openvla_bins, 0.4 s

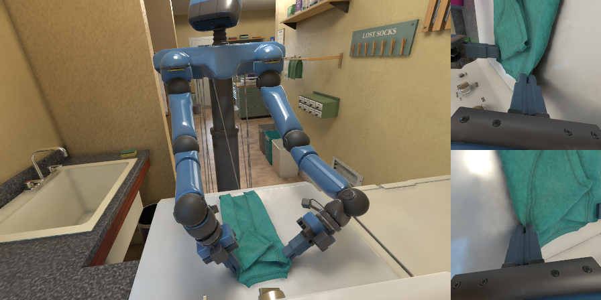R 25 315 570, 47 79 39, 87 -49 -5, 3. L 176 287 580, -75 66 8, 64 70 32, 3. Base. Camera 1478, -7 -91 -40

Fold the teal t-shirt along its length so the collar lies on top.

122 119 126 102 125 84 4 129 123 128 96 149 129 1 128 128 128
